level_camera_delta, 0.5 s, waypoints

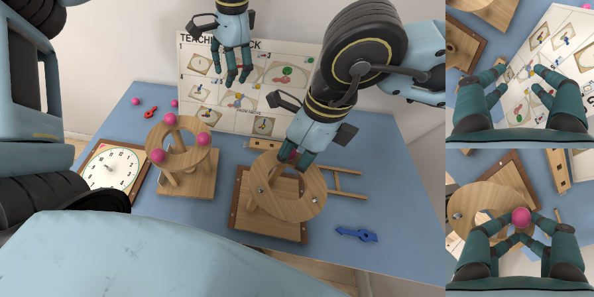R 155 317 174, 6 100 -5, 66 0 75, 22, tips 18 -16 131, 19 21 132, -19 5 127, -19 -5 127. L 18 267 386, 1 100 0, -42 0 91, 42, tips 19 29 131, 19 -29 131, -19 -29 131, -19 29 131. Head 21 58. Camera 517, 0 85 53, 100 0 0

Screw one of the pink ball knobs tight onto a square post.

R479501496500647500485t500522490i500465482m500480487r500518489 L500500500500500500500t500500500i500500500m500500500r500500500
